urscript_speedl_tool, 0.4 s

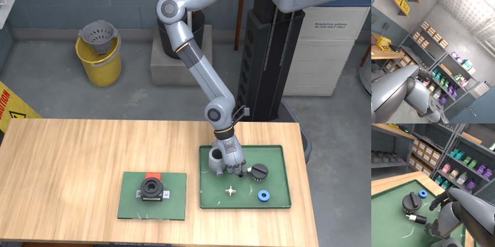R 150 1158 647, 17 99 1, 23 -3 -97, 19, tips 17 22 123, 26 71 125, 6 44 75, -13 40 67. L 601 726 692, -82 12 -56, -57 2 82, 96, tips 17 13 122, 29 -106 123, 6 -107 125, -18 -107 121. Base. Camera 1222, -2 81 58, 100 2 0

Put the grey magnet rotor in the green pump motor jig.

speedl(in_tool([0.014, 0.001, 0.075, 0.00, 0.00, 0.02]), a=5) # right
rq_move(204) # right
set_thumb([0.000, 0.000, 0.000]) # right
set_index([0.000, 0.000, 0.000]) # right
set_middle([0.000, 0.000, 0.000]) # right
set_ring([0.000, 0.000, 0.000]) # right
speedl(in_tool([0.000, 0.000, 0.000, 0.00, 0.00, 0.00]), a=5) # left
rq_move(0) # left
set_thumb([0.000, 0.000, 0.000]) # left
set_index([0.000, 0.000, 0.000]) # left
set_middle([0.000, 0.000, 0.000]) # left
set_ring([0.000, 0.000, 0.000]) # left
set_base([0.000, 0.000, 0.000])
